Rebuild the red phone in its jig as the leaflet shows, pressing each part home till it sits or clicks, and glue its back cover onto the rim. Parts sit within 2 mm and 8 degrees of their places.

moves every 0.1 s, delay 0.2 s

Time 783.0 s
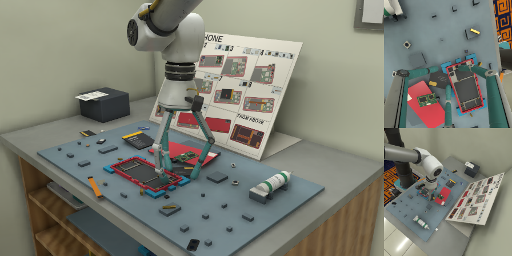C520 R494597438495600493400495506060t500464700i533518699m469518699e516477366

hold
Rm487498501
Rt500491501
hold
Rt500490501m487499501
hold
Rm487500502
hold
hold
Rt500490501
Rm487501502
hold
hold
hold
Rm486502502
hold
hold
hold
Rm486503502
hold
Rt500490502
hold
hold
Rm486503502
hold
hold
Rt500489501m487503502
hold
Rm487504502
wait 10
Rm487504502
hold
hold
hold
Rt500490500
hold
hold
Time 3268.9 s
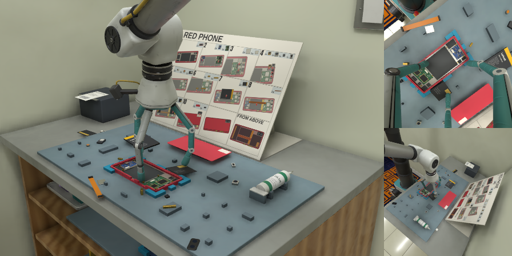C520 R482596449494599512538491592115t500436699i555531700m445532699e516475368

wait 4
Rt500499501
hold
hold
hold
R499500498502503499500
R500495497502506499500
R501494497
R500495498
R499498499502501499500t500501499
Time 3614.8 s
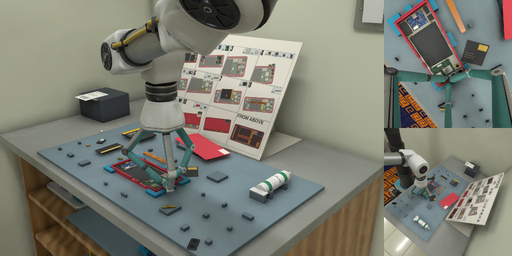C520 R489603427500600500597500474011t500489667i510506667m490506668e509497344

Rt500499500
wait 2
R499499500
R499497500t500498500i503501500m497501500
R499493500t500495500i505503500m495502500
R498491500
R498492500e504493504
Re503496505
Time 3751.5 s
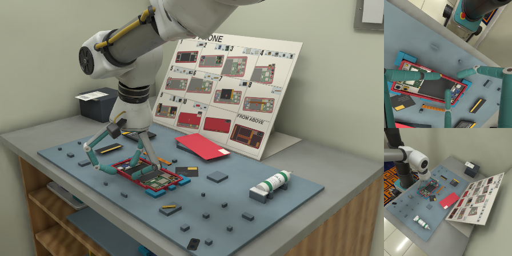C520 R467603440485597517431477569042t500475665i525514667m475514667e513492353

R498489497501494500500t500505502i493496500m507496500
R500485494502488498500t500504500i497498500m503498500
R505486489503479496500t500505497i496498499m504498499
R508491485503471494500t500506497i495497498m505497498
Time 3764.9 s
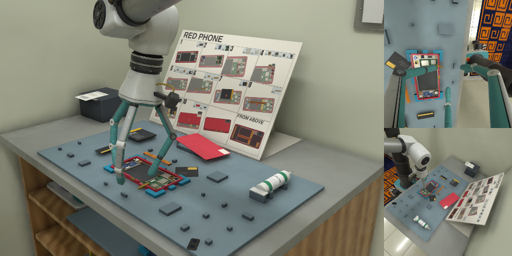C520 R472590426481598495405480474074t500457699i538522699m462522700e516482350

hold
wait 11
R495504499e500500505
R493507498e500501504
R492510498e499504505
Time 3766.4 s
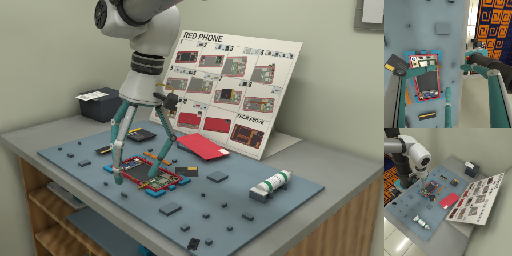C520 R472590426480598495405479477075t500457699i538522699m462522700e516482350

R493510498e499504503
R495508499
R497507499
hold
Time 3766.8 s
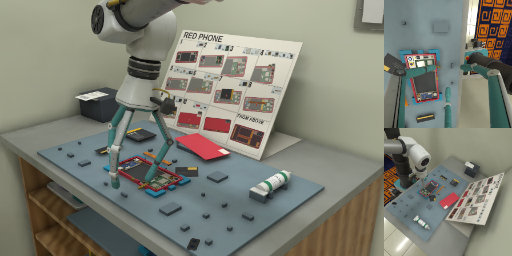C520 R470592426480598495405479477075t500457699i538522699m462522700e516483351

hold
R497502499
R496502498
R494502498
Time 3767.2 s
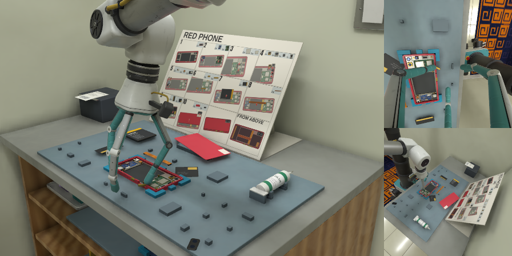C520 R470593426480598495405479477074t500457699i538522699m462522700e515484352

R494502498
R493502498t500500501
R493502498
R492503497
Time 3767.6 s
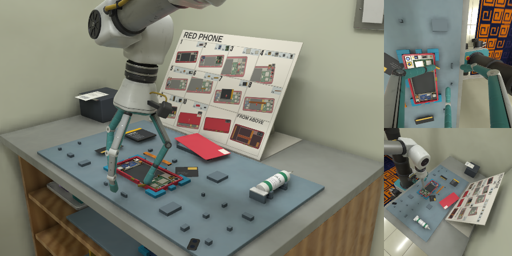C520 R469593426480598495405480477075t500456699i538522699m462522700e515484352

R492504497t500503500
R493504497t500503500
R493504497
R493503497
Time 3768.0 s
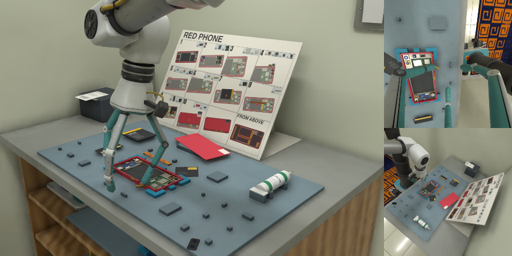C520 R468593425481598495405480477075t500455700i538522699m462522700e515484352

R494503498t500501500
R495503498
hold
Rt500499500
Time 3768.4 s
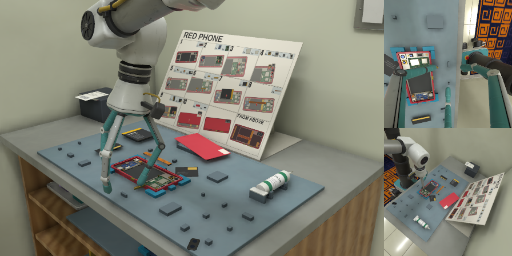C520 R466594425480598495405480477074t500458700i538522699m462522700e515485352

hold
hold
Rt500498501
R498501500
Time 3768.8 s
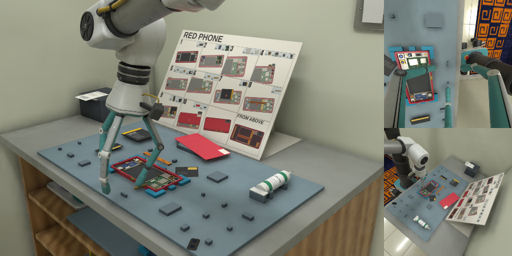C520 R466594425480598495405479477073t500458699i538522699m462522700e515485352

R498499500t500497501
R498497501
R497494504
R496491507t500498500
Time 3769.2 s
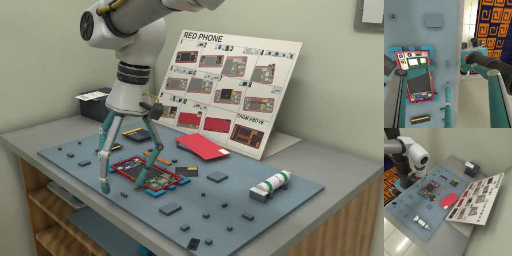C520 R465594425480598495405479477074t500458700i538522699m462522700e515485352

R495490509t500500499
R495491508t500501499
hold
hold
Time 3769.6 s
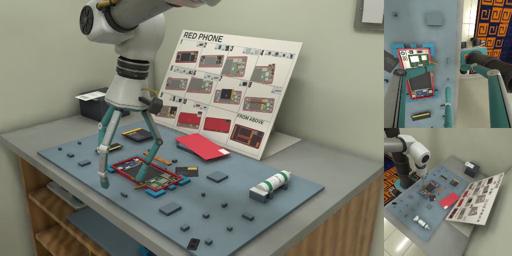C520 R465591426480598495405479477075t500455700i538522699m462522700e515484353

hold
hold
R499501500
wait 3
R504502498
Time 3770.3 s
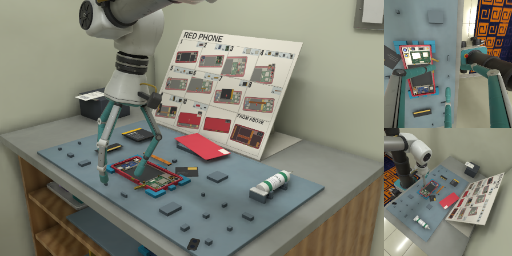C520 R464590428480598495405479477075t500456699i538522699m462522700e515484354

R510503497
R515505496
R515506497
R510507498
R505508498
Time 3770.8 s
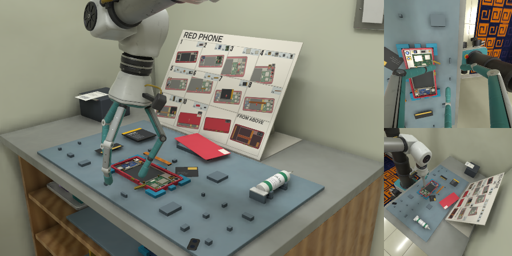C520 R467591427480598495405479477075t500456699i538522699m462522700e515483353

R501508499
R500508499
hold
R498503499
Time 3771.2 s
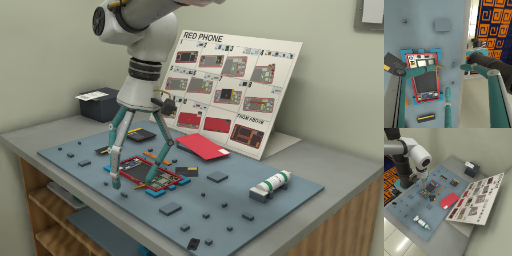C520 R470593427480598495405479477075t500456699i538522699m462522700e515484352

R495501498
R492501497
R490501496
R490501496
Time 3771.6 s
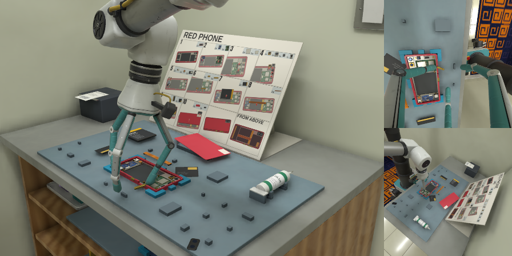C520 R470594427480598495405479477075t500456699i538522699m462522700e515484352

hold
hold
hold
R498501500
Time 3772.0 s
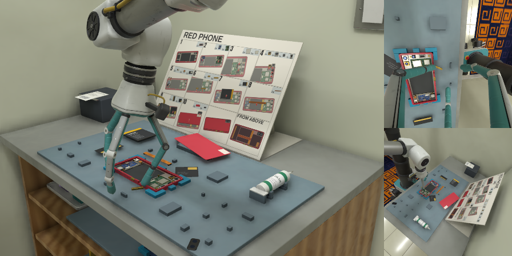C520 R468594425480598495405479477075t500456699i538522699m462522700e515485352

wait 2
R498499499
R499498500
R500494500
R502492501
R503490502
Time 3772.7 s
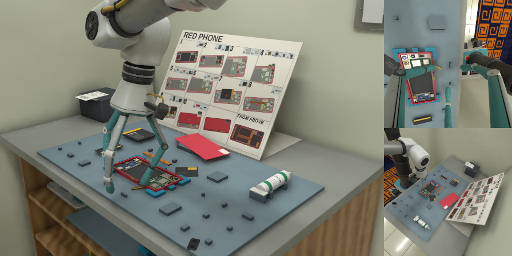C520 R467594425480598495405479477075t500456699i538522699m462522700e515485352

R504491502
R502494501
hold
hold
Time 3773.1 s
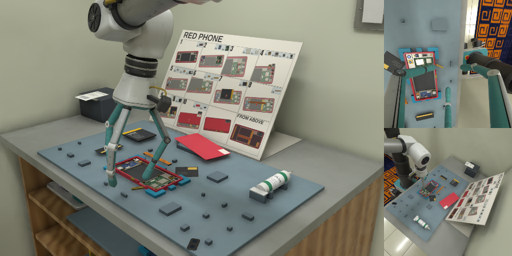C520 R469591426480598495405479477075t500456699i538522699m462522700e515483351

R499500500
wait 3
R498501500500504499500t500504493i498499497m502498496
R499501501500509499500t500510478i493496482m507496481
R499502502500518498500t500513470i489494469m511494469e500500497
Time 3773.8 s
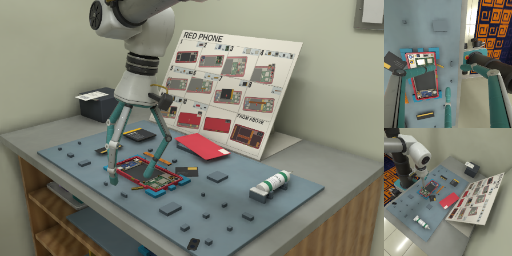C520 R469590426480598495405479477075t500456699i538522699m462522700e516483351

R500502504500526497500t500511478i491495474m509495475
R500502504500532497500t500509491i492495487m508496488
R500502505501534497500t500500498i500499500m501500500
R500502505501535498500t500502500i498499500m502499500
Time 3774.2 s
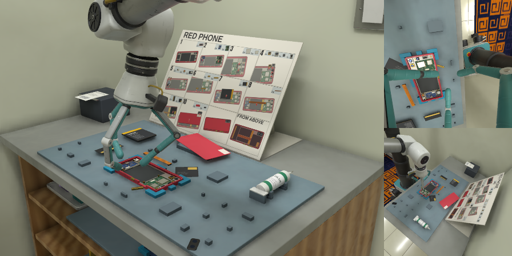C520 R470590427481598498402481493045t500472669i525515670m475515670e515483350

R500502505501536498500t500502499i498499498m502498498
R501502505501536499500t500506498i494497496m506496496
R501502506502536499500t500501500i499499499m501499499
R500502505503536500500t500502500i497498500m503498500
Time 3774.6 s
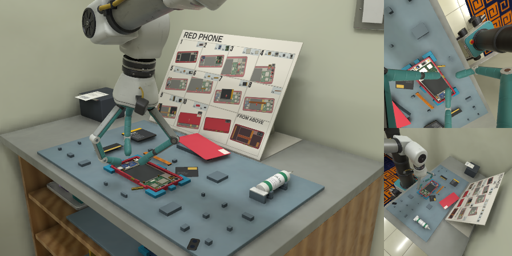C520 R470591429484599505407483532037t500476667i522513668m479513668e514486346

R500502505503536501500t500498502i501501502m498501502
R500503505503536502500t500499501e496507491
R501503506503536503500
R500505506504535503500
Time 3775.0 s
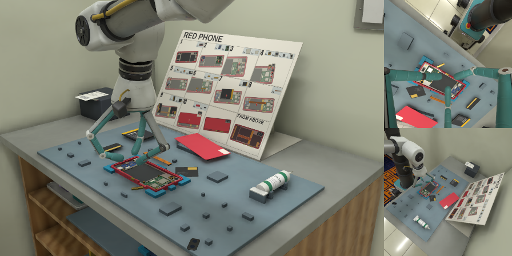C520 R471591432489598513428483567030t500478667i519511667m482510667e513489342

R500508505504533503500
R499518503503526503500
R499526502502517502500
R499527501501509501500
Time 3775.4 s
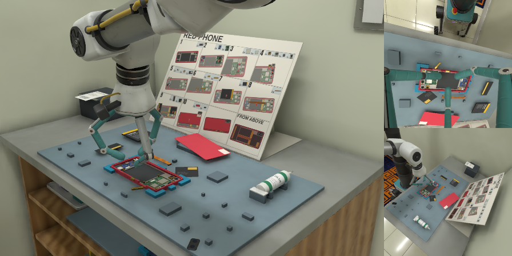C520 R472593434492597521460478589033t500477668i520512668m480511668e511492339

R499522500
R499515500
R498511500
R498507500
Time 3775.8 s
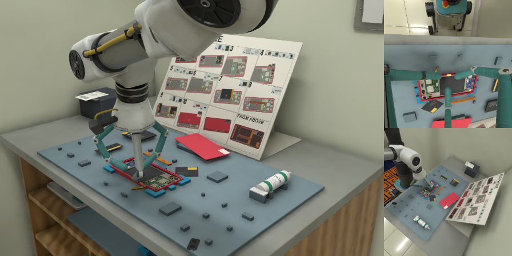C520 R473600435494597523475476594033t500477668i520512668m480511668e509497339

R499506499
R500504496
R500503493
R501501490
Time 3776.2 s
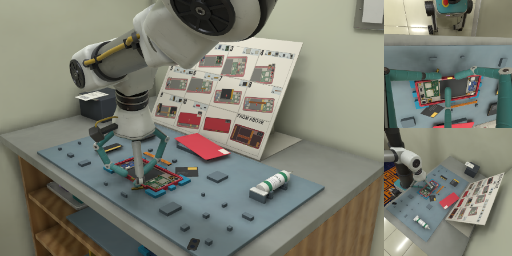C520 R472603435494597524475476594033t500477668i520512668m480511668e508499339

R501501488
R501500488
R501499488t500498501
R501500489
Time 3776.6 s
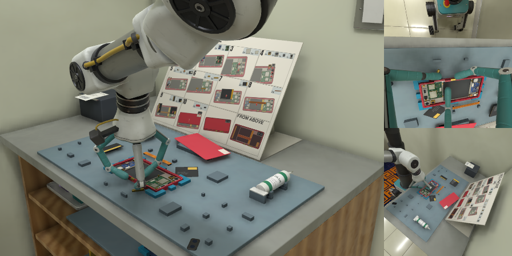C520 R473604433494597524475476594033t500478667i520512668m480511668e508498337

R501501490
R501502490
R501502490
R500501493
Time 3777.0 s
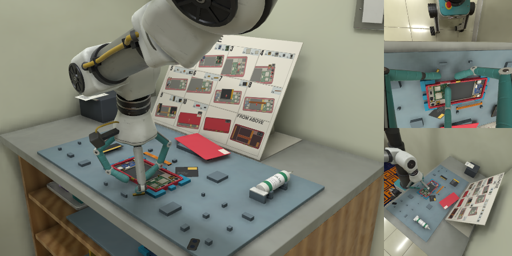C520 R474603429494597524475476594034t500476668i520512668m480511668e508496333

R499500497t500499500
hold
hold
hold
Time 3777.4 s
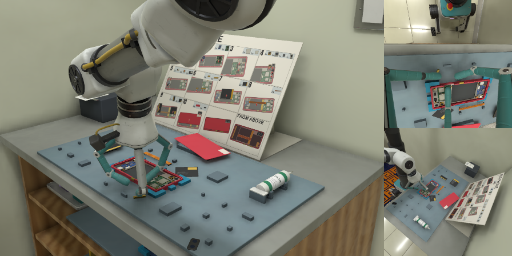C520 R475603427494597524475476594034t500477667i520512668m480511668e508495331

hold
R499493500500499500500t500505500i496497500m505498500
R499486499500497499500
R499485498498488496500t500505500i496497500m505497500e507488506
R499491496496478494500t500501499i498499499m501499499
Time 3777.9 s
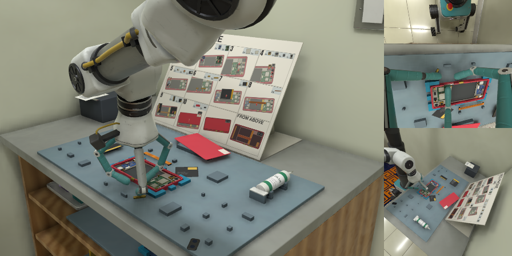C520 R475602427494597524475476594028t500479667i518510668m482510668e508495331

R499497495494469492500t500504498i495498498m504497498
R500500494493465492500t500501500i499500500m501499500
R499500493493463492500t500503499i497498499m503498499
R499500493493463492500t500500501i501501501m499501501
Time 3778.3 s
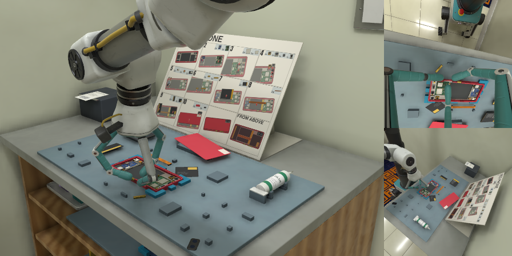C520 R475599425495598518451482585018t500484666i513508666m487508666e510492333

R499500494493463493500t500500501
R499501494492464494500i502501501
R500500495492467496500
R499501495493472497500e506493519
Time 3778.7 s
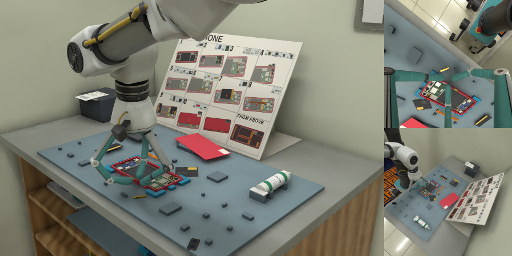C520 R476599423498600509419493558019t500484667i513508667m486508667e512491339

R500500496495479498500
R499501497497486498500
R499500498
hold
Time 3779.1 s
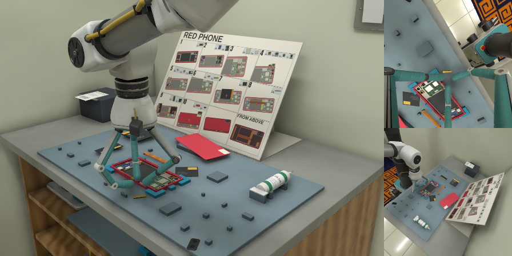C520 R476599421499600502405499530020t500484667i514508667m486508667e513489344

R499500500500499500500
hold
hold
hold
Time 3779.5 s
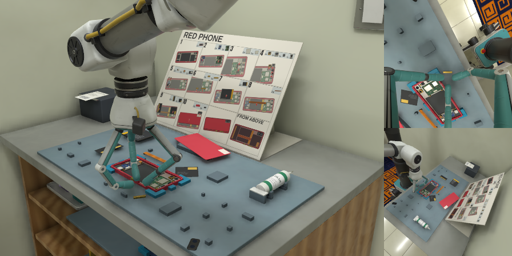C520 R476599420500600501403500526020t500484667i514508667m486508667e513488345

hold
R499501499500495500500
R499502499500489500500
R499502498500479499500
R499502498501471499500
R499502498501465499500
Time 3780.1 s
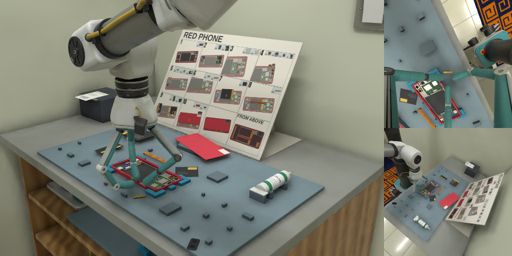C520 R476599420500600501402499522020t500484667i514508667m486508667e513488345

R499503497501462500500
R499503497501461500500
R499503498501461499500e504489505
R499503498501461499500
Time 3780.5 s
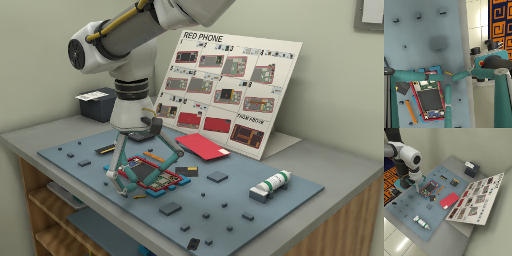C520 R476600420500600502401500486020t500484667i514508667m486508667e514487346

R499503498501460499500
R499503497501460499500
R499503497502460499500
R499503497502461499500
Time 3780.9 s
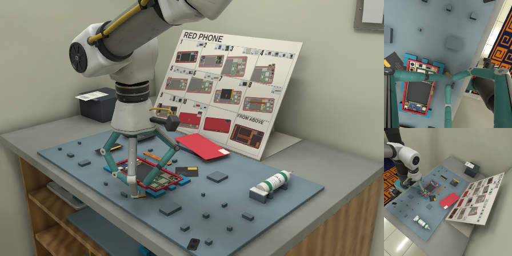C520 R477601419499600503417501444020t500484667i514508667m486508667e515484347

R499503498502461499500
R499503498502460498500
R499503498502460498500
R499503497501461498500e501497500
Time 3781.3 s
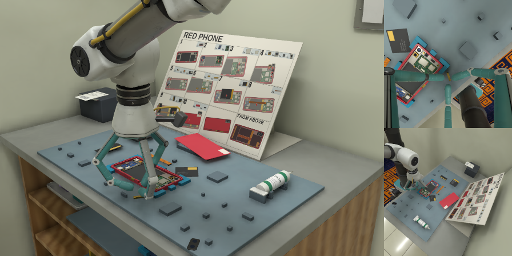C520 R477602419499600504451503413020t500484667i514508667m486508667e516481347

R499503497501462498500
R499503497501466498500
R499503498502471498500
R499504499501478499500
